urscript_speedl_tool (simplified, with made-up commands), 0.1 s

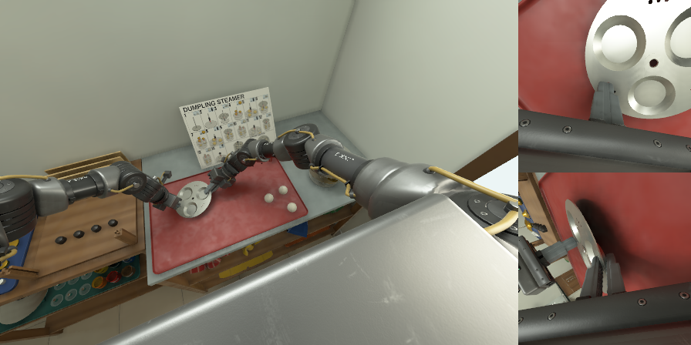R -222 709 407, -70 64 -33, 58 77 27, 8. L -352 723 351, 8 98 19, 92 0 -39, 0. Base. Head -22 54. Camera 746, 0 81 58, 100 0 0

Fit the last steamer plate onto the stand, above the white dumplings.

right: speedl(in_tool([0.004, 0.007, 0.001, 0.00, 0.00, 0.00]), a=5)
right: rq_move(255)
left: speedl(in_tool([0.000, 0.000, 0.000, 0.00, 0.00, 0.00]), a=5)
left: rq_move(254)
set_base([0.000, 0.000, 0.00])
set_head([0.00, 0.00])
